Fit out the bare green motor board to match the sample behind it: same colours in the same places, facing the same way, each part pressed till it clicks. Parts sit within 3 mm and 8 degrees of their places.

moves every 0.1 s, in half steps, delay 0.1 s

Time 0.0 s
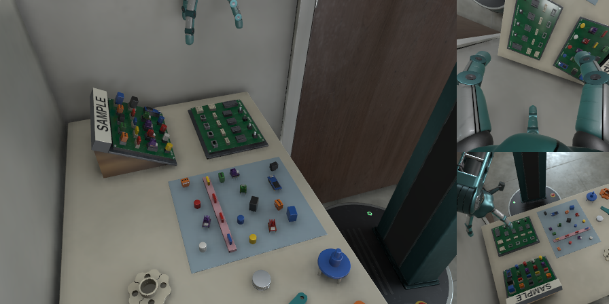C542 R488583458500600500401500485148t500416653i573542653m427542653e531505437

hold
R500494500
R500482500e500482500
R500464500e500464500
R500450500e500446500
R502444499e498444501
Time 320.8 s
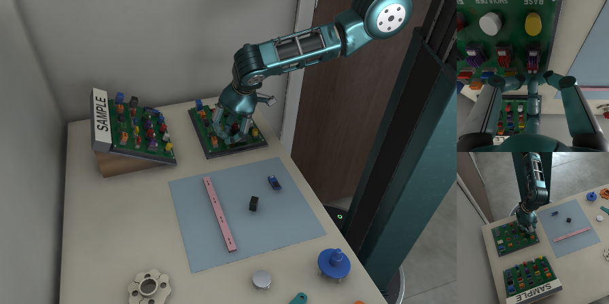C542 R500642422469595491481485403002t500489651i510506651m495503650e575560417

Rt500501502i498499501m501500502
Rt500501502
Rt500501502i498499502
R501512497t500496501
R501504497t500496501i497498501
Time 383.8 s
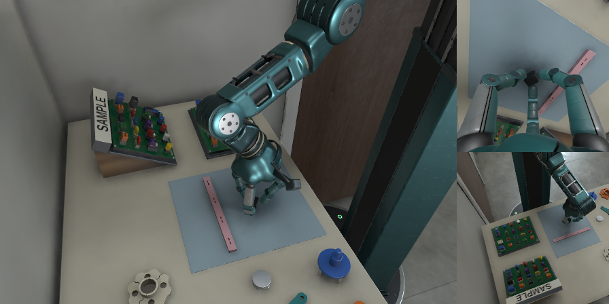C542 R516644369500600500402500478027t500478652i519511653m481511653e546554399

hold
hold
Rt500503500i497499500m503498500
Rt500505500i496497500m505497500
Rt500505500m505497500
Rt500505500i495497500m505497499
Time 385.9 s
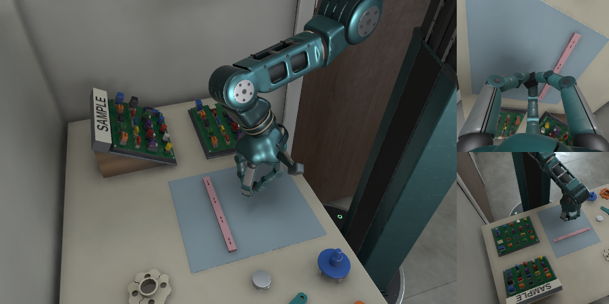C542 R514632375484599494401484497013t500484652i511506651m487508652e562560412

R466492586492572502500m520487487
R469500587493574499500m520487487
R472500588494572497500t500514493i486492492m517488489
R473500587494572494500t500516492i485491491m519487488
R472500588494572494500t500514493i487492492m517488489
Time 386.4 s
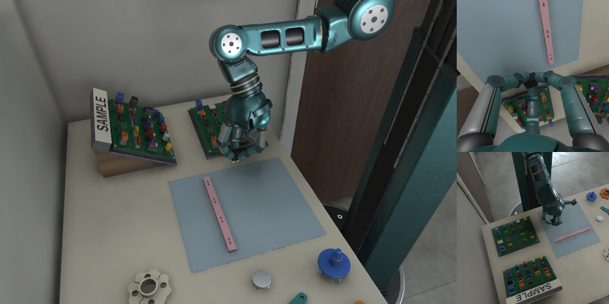C542 R506630397482598499419485557012t500484652i511506651m487508652e566560416

R473500589493572492500t500513494i488493494m515489491
R475500590493570492500t500512494i489494494m514489491
R475500590492570491500m514489491
R476500592494570490500m514489491
R478500595495570491500m514489491
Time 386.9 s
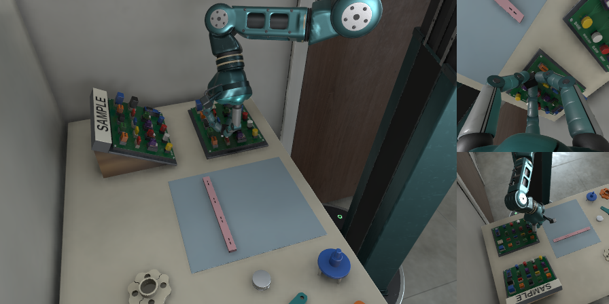C542 R499630420490599501468496595013t500484652i511506652m487508652e561560420

R479500597495570491500t500513494i488493493m515488491
R479500597493572492500m515488491
R478498600493572492500t499512494i489494494m514489491
R478500602494572494500m514488491
R479502601497568495500t499513493i488493493m515488490
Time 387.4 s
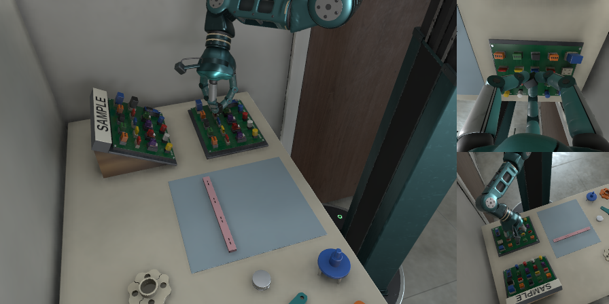C542 R494630445498600498531502595013t500484652i511506652m486508653e553557429

R480506599497564495500t499515493i486492492m517487489
R484516578497550495500t499516491i485491490m519485487
R491532544499528498500t499517491i484490489m520485486
R497536515502510499500t499517491i484490490m520485486
R499522503t499517491m519485486
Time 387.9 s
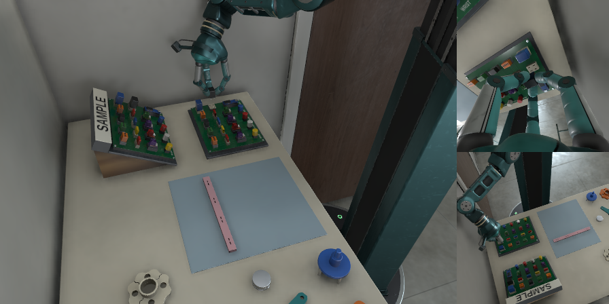C542 R490635464501600495567503574012t500485652i511506651m487508652e547554438

R499508498t499514493i487492493m517486489
R499502498500500500500t499512494i490494495m514488491
R500500500t499512494i490494495m514488491
Rt499512494m514488491
Rt499513494i490494494m514488491
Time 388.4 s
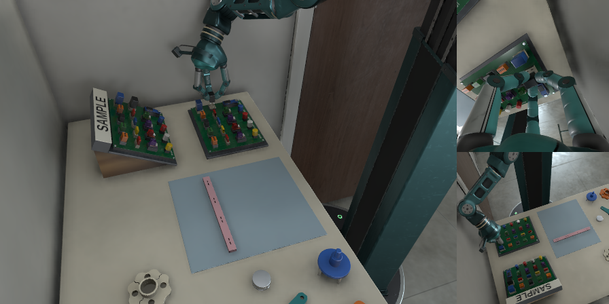C542 R490636464501600496568502574013t500484652i511506652m487508652e546553439

R501502497t499513494m514488491
R501508497500498500500t499513494m514487491
R501512497t499513494m514487491
R499512498499498498500t499513494m514487491
R499510498t499513494i491494495m514487491
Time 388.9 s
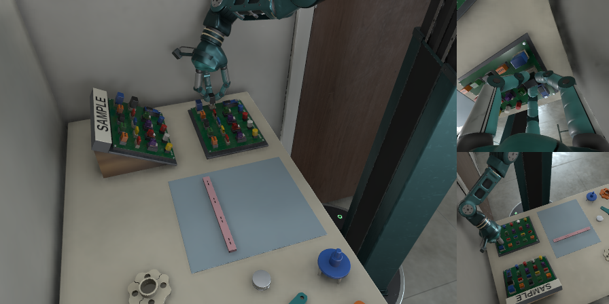C542 R490638464501600496567502574013t500484652i511506652m487508652e545553440

R500510500t499513494m514487491
R502512499t499513494m514487491
R502512499t499513494m514487491
R502512499t499514493i489493493m516486489
R502510499500500500500t499516492i487492492m517485488
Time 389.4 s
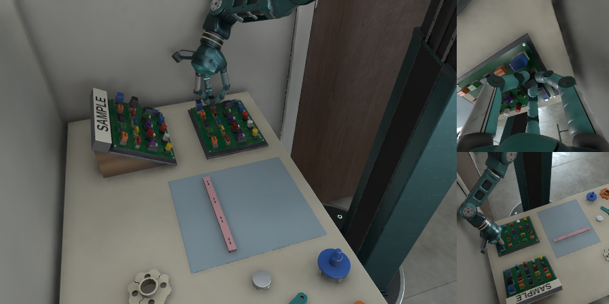C542 R490640464502600495567502574013t500484652i511506652m487508652e544552441

Rt499517491i485491490m519483486
Rt499517491i485491491m519483486
R502508499t499517491m518484487
R502510499t499517491m518484487
R502512499t499517491m518484487
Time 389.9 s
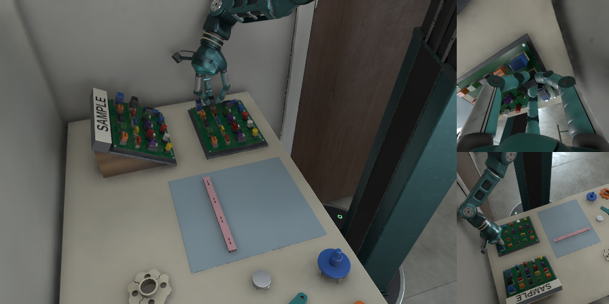C542 R490640464502600495567503574012t500485652i511506651m487508652e544552441

R502514499t499517492i486492492m518484487
R502516499t499517492m518483487
R502516499t499517491m518483487
Rt499517491m518483487
Rt499517491m518483487
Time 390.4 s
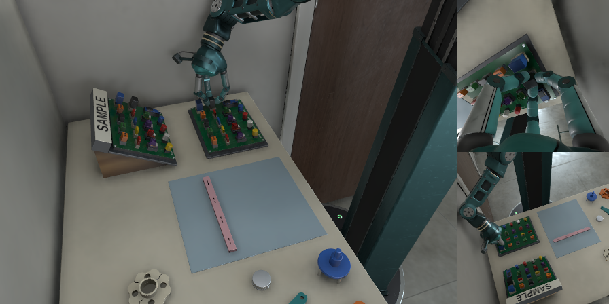C542 R490641464502600495567503574012t500485652i511506651m487508652e543552442

Rt499517491m518483487
Rt499517491m518483487
R502506499t499517491m518483487
R502498499t499517491m518483487
R502496499t499517491i487492492m518483487
R502494499t499517491m518483486
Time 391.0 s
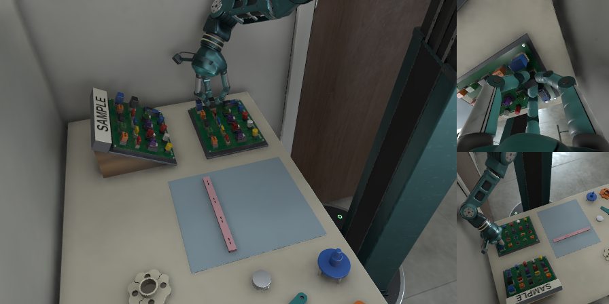C542 R490641464502600495567502574012t500485652i511506651m487508652e544552441

Rt499515493i490494494m515485489
Rt499513494i492495496m515485490
Rt499515492i490494494m516484488
Rt499518490i487492492m518483486
R500496500t499519490i486492492m519482486
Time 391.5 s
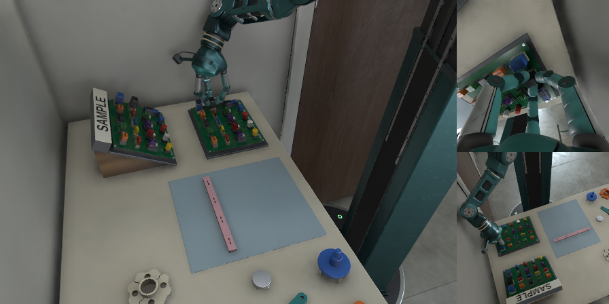C542 R490641463502600495567502574012t500485652i511506652m487508652e544552440

Rt499509496i493496497m510491494
Rt500499500i500500501m501500500
Rt500499500i501501500m499500500
Rt500498500i502501500m499501500
Ri502501499m499501499
Rt500498499i502501499m498501499
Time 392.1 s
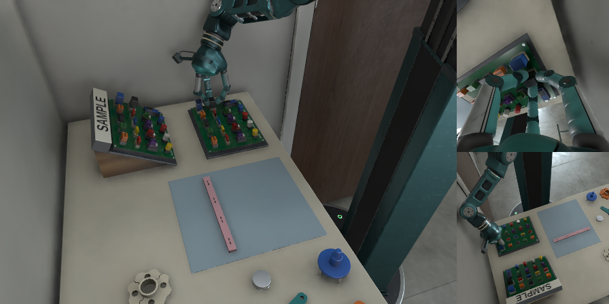C542 R490640464502600495567502574018t500481653i513508652m484509653e544552440

Rt500497500i503502500m497502499
hold
Rt500499500i503502500
Ri503501501
R500494500
R500484500
